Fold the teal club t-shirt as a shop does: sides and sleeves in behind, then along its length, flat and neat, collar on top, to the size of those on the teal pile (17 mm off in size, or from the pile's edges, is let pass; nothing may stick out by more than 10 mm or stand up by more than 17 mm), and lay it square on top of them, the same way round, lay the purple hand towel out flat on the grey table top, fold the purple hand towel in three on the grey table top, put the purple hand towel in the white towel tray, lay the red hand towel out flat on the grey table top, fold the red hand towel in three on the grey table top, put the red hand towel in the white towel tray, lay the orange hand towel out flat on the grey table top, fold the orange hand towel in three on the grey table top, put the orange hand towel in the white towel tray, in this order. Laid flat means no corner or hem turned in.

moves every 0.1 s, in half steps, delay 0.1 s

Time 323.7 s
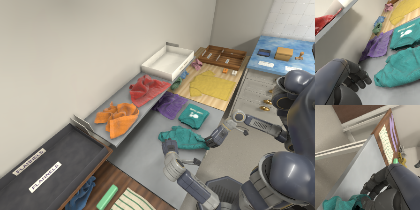C544 R564713381458587526448500415000t515547621i522559625m504559624r487555622l473556609e663684360 L505688361496597525497525403045t515483624i521423625m504423625r487423622l472421609e549689283

L522510564492516504500
L522512562492518504500t500501500r500499500
L522514562492518504500
L524516562492516504500i500499500m500499500
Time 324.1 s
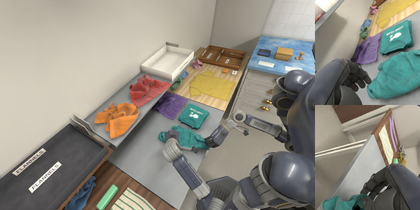C544 R564713381458587526448500415000t515547621i522559625m504559624r487555622l473556609e663684360 L510692377496598518482517403046t515484624i521423625m504423625r487422622l472420609e539685287

L524516562492516506500
L526518562492518504500t500501500i500499500r500499500l500499500
L528518562492518504500
L528520560492516504500i500499500m500499500
